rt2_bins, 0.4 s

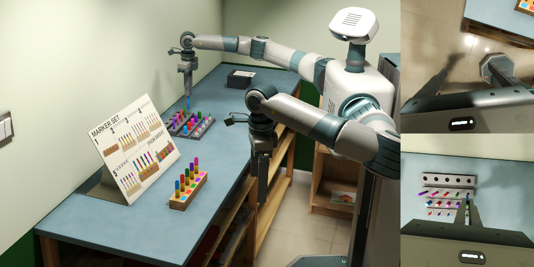R 621 -649 940, 0 0 -100, -47 -88 0, 9. L 446 451 1082, 0 0 -100, 0 -100 0, 128. Base. Camera 655 1699 1836, -3 -90 -43, -100 4 0

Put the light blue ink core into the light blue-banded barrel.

0 132 181 176 128 128 128 255 128 128 128 128 128 128 0 128 128 128
